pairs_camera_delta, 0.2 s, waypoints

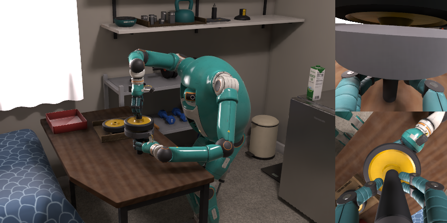R -144 0 1896, 1 94 34, -23 34 -91, 30, tips 0 -24 145, 12 23 145, -12 24 146. L -141 152 1943, -55 -21 81, 84 -19 51, 25, tips 0 22 145, 12 -20 147, -12 -20 146. Base. Camera 893, 1 -94 -35

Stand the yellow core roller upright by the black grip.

R: position x=-4 y=-1 z=-3 rotation rx=+0.4 ry=+9.5 rz=+3.5 grip=-1 thumb thumb_x=+0 thumb_y=+0 thumb_z=+0 index index_x=+0 index_y=+0 index_z=+0 middle middle_x=+0 middle_y=-1 middle_z=+0 | L: position x=+0 y=+1 z=+0 rotation rx=+0.1 ry=+0.3 rz=+0.6 grip=-15 thumb thumb_x=+0 thumb_y=-24 thumb_z=-10 index index_x=+0 index_y=+20 index_z=-7 middle middle_x=+0 middle_y=+18 middle_z=-6 | base forward=+0 left=+0 turn_left=-0.1
